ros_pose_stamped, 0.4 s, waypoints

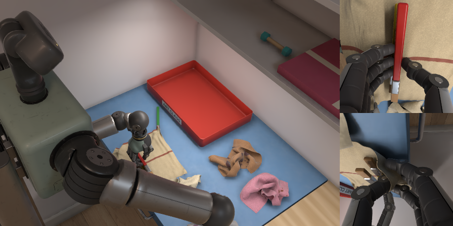R 331 5 32, 24 53 -81, -97 14 -20, 0, tips 0 -4 142, 23 -8 143, 0 9 150, -23 -7 143. L 397 95 37, -1 1 -100, 99 -11 -1, 9, tips 0 16 145, 23 -11 147, 0 -11 146, -23 -10 146. Base. Camera -92 -763 1349, 41 55 -73, 81 -59 1
right_pose: {position: {x: 0.3305, y: 0.0050, z: 0.0320}, orientation: {x: -0.646, y: 0.699, z: 0.120, w: 0.284}}
right_gripper: {position: 0.0000}
right_thumb: {thumb_x: 0.0000, thumb_y: -0.0035, thumb_z: 0.1423}
right_index: {index_x: 0.0230, index_y: -0.0079, index_z: 0.1431}
right_middle: {middle_x: 0.0000, middle_y: 0.0094, middle_z: 0.1504}
right_ring: {ring_x: -0.0230, ring_y: -0.0067, ring_z: 0.1429}
left_pose: {position: {x: 0.3970, y: 0.0949, z: 0.0369}, orientation: {x: -0.746, y: -0.666, z: 0.002, w: 0.008}}
left_gripper: {position: 0.0088}
left_thumb: {thumb_x: 0.0000, thumb_y: 0.0159, thumb_z: 0.1448}
left_index: {index_x: 0.0230, index_y: -0.0108, index_z: 0.1468}
left_middle: {middle_x: 0.0000, middle_y: -0.0106, middle_z: 0.1465}
left_ring: {ring_x: -0.0230, ring_y: -0.0103, ring_z: 0.1465}
base: {forward: 0.0000, left: 0.0000, turn_left: 0.000}

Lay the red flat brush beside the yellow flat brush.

right_pose: {position: {x: 0.3305, y: 0.0051, z: 0.0321}, orientation: {x: -0.646, y: 0.699, z: 0.120, w: 0.283}}
right_thumb: {thumb_x: 0.0000, thumb_y: 0.0066, thumb_z: 0.1372}
right_index: {index_x: 0.0230, index_y: -0.0080, index_z: 0.1431}
right_middle: {middle_x: 0.0000, middle_y: -0.0084, middle_z: 0.1426}
right_ring: {ring_x: -0.0230, ring_y: -0.0070, ring_z: 0.1427}
left_pose: {position: {x: 0.3948, y: 0.0953, z: 0.0324}, orientation: {x: -0.746, y: -0.666, z: 0.003, w: 0.007}}
left_gripper: {position: 0.0000}
left_thumb: {thumb_x: 0.0000, thumb_y: 0.0071, thumb_z: 0.1410}
left_index: {index_x: 0.0230, index_y: -0.0064, index_z: 0.1454}
left_middle: {middle_x: 0.0000, middle_y: -0.0056, middle_z: 0.1445}
left_ring: {ring_x: -0.0230, ring_y: -0.0057, ring_z: 0.1447}
